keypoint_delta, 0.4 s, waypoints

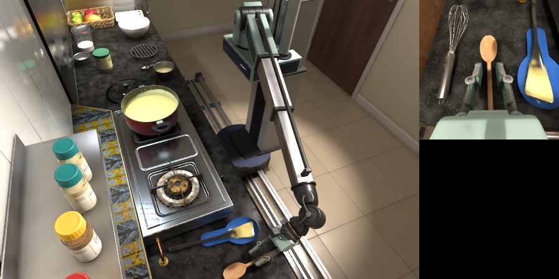R 172 947 346, -73 60 -33, -41 0 91, 28. Base. Camera 996, 1 73 68, 100 -1 0

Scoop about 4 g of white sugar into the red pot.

R498530499500501501500501501 B500500500
